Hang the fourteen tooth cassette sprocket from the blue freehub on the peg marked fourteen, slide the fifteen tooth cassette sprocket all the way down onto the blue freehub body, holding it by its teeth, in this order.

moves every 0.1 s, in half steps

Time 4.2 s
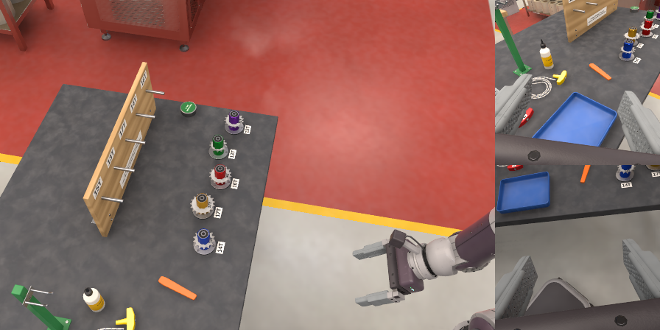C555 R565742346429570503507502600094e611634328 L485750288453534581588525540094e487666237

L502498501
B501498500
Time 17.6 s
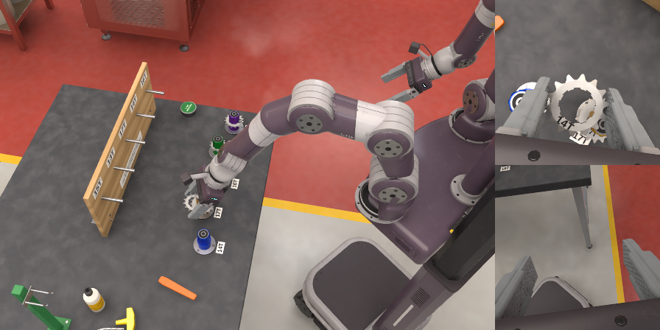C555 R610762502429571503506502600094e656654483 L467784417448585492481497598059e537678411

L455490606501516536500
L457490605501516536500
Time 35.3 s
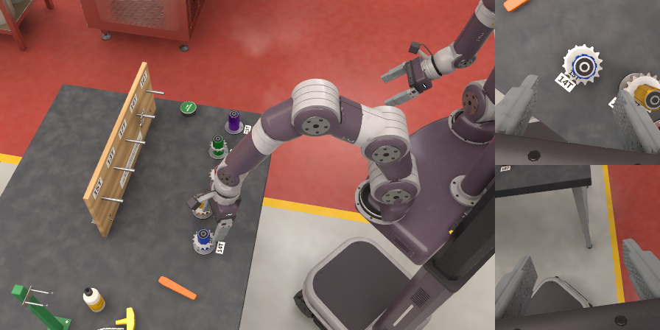C555 R610762502429570503506502600094e656654483 L484782399475596490465500593082e538669403

L514482501
L507494500
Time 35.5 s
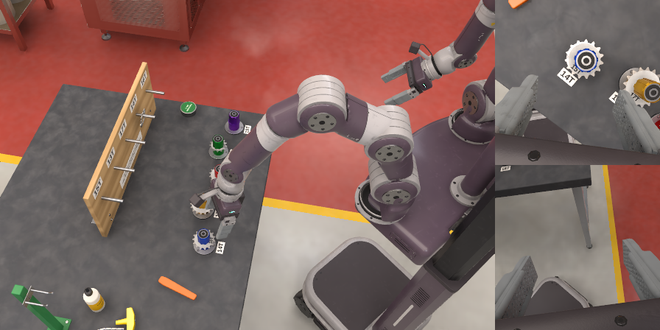C555 R610762502429570503506502600094e656654483 L486780400476597490465500594082e540667403

hold
hold
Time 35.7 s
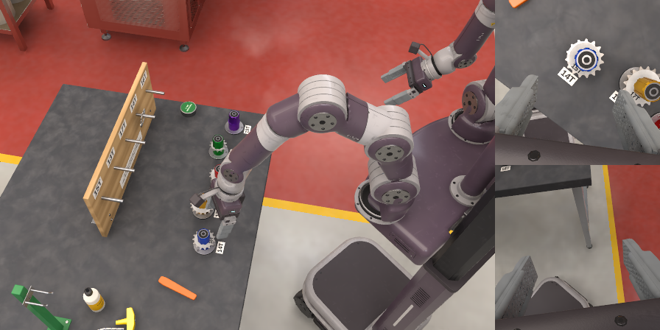C555 R610762502429570503506502600094e656654483 L486780400476597490465500594082e540667403

hold
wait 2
L502496501
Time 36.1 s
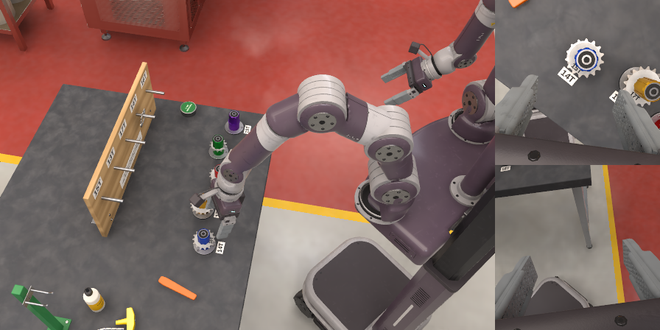C555 R610762502429570503506502600094e656654483 L486780400476597490465501593082e540667403

hold
hold
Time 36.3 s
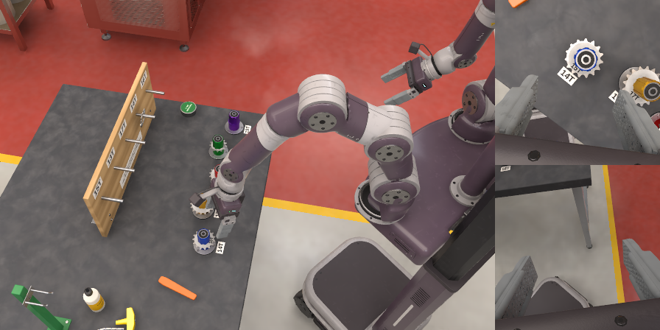C555 R610762502429570503506502600094e656654483 L486779400476597490465500594082e540667404

hold
hold
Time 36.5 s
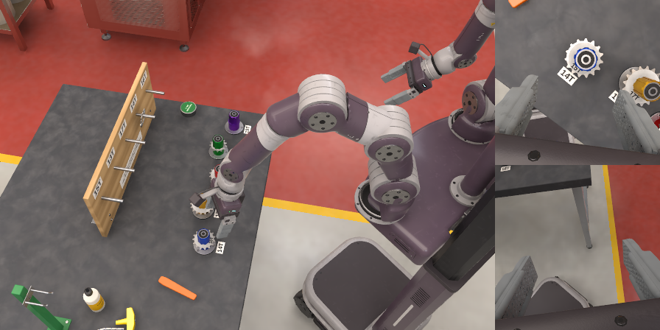C555 R610762502429570503506502600094e656654483 L486779400476597490465500594082e540667404

L503498500
hold
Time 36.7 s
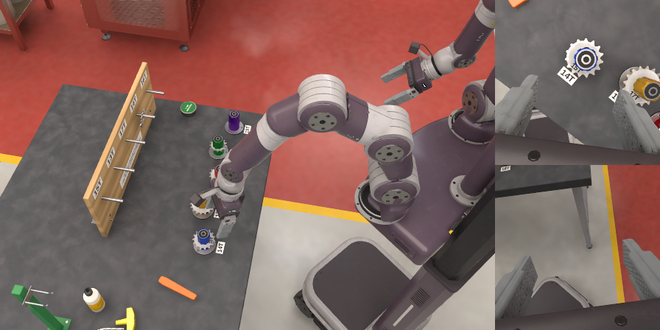C555 R610762502429570503506502600094e656654483 L486779400476597490465500593082e540667404

hold
hold
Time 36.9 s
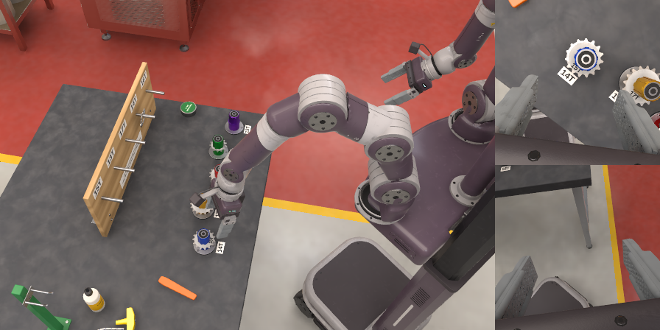C555 R610762502429570503506502600094e656654483 L486779400476597490465500594082e540667404

done
